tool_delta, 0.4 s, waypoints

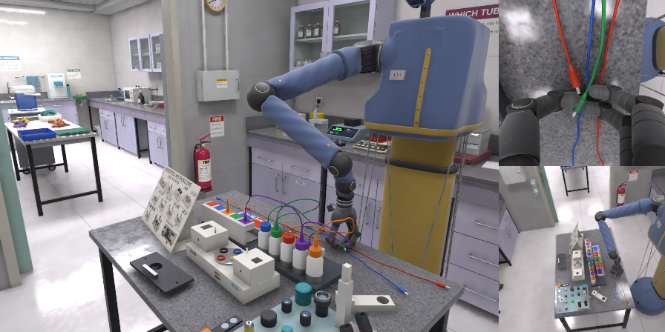R 363 681 1233, 1 100 -1, 88 -1 47, 8, tips 0 -15 157, 15 20 159, -15 12 160. Base. Camera 690, 0 27 96, 100 1 0

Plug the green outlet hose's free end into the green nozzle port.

R499500482500500500492t500505498i500498500m500493497 B500500500
